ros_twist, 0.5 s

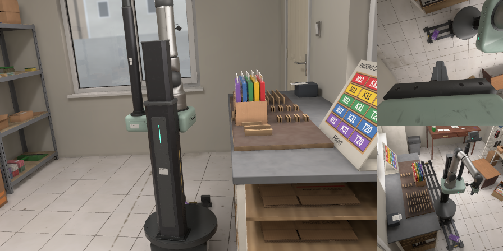R 405 134 1164, 0 0 -100, -100 -1 0, 0. Base. Camera -1605 -590 1251, 92 29 -25, 28 -96 -7

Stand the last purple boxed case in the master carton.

twist: {linear: {x: 0.000, y: 0.000, z: 0.000}, angular: {x: 0.00, y: 0.00, z: 0.00}}
gripper: {position: 0.000}
cmd_vel: {linear: {x: 0.000, y: 0.000}, angular: {z: 0.143}}
